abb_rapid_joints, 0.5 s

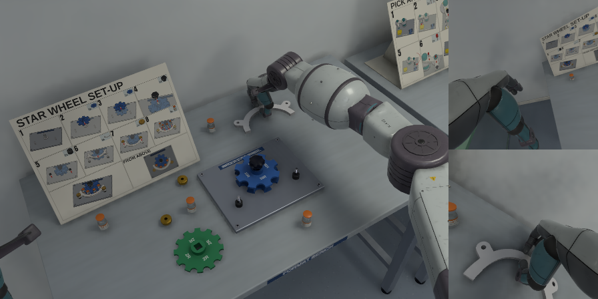R joints 128 56 -100 45 87 -50 16, 932 -738 -1, 0 0 -100, 92 -40 0, 6, tips 24 36 133, 27 70 135, 9 54 91. L joints 142 43 -75 102 75 -94 57, 777 144 314, 0 1 -100, -100 -1 0, 119, tips 22 14 152, 30 -130 154, 6 -130 154. Torso joints 291. Camera 267 107 946, 49 -49 -72, -75 -66 -6
T_ROB_R: MoveAbsJ [127.9,55.9,-99.8,44.7,87.0,-49.6,15.6], vmax, fine, tool0;
T_ROB_R: g_MoveTo 5.6;
T_ROB_R: Set_thumb [24.4,36.1,132.9];
T_ROB_R: Set_index [27.3,70.2,134.8];
T_ROB_R: Set_middle [8.9,54.1,91.1];
T_ROB_L: MoveAbsJ [141.9,42.9,-75.4,101.9,74.9,-93.6,56.7], vmax, fine, tool0;
T_ROB_L: g_MoveTo 119.0;
T_ROB_L: Set_thumb [21.5,13.5,151.9];
T_ROB_L: Set_index [29.9,-129.7,153.6];
T_ROB_L: Set_middle [5.8,-130.2,154.5];
Set_torso [290.5];

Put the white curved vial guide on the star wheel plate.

T_ROB_R: MoveAbsJ [129.4,58.4,-100.1,49.0,84.8,-50.6,18.5], vmax, fine, tool0;
T_ROB_R: g_MoveTo 0.0;
T_ROB_R: Set_thumb [25.2,44.2,129.3];
T_ROB_R: Set_index [28.7,61.4,130.6];
T_ROB_R: Set_middle [8.9,54.1,83.1];
T_ROB_L: MoveAbsJ [141.9,43.0,-75.3,102.1,74.9,-93.7,56.8], vmax, fine, tool0;
